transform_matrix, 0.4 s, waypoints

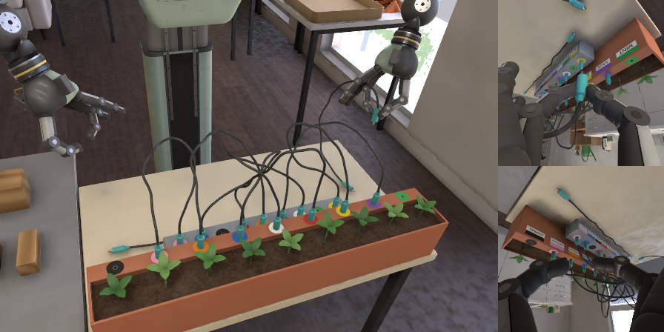R 505 -318 241, 30 38 -88, -78 63 0, 24, tips 0 -22 129, 23 103 129, 0 20 130, -23 103 129. L 556 311 245, 30 -41 -86, 84 55 3, 7, tips 0 13 144, 23 -78 145, 0 -11 146, -23 -78 145. Base. Camera 1162 -278 711, -70 32 -64, 37 93 7
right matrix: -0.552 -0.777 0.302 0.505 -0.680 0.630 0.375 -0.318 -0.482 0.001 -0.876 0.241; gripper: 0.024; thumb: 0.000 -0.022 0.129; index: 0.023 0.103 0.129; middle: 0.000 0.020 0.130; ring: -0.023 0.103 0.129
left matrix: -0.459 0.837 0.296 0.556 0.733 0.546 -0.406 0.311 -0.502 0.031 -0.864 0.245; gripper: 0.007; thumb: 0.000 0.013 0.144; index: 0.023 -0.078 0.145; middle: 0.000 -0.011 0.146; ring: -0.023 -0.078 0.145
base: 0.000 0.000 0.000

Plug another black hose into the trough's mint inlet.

right matrix: -0.618 -0.710 0.336 0.509 -0.620 0.704 0.346 -0.328 -0.483 0.006 -0.876 0.243; thumb: 0.000 -0.023 0.129; index: 0.023 0.102 0.129; middle: 0.000 0.021 0.130
left matrix: -0.500 0.818 0.284 0.692 0.720 0.575 -0.387 0.322 -0.480 0.011 -0.877 0.233; gripper: 0.000; thumb: 0.000 -0.014 0.128; index: 0.023 -0.079 0.145; middle: 0.000 0.031 0.116; ring: -0.023 -0.079 0.145
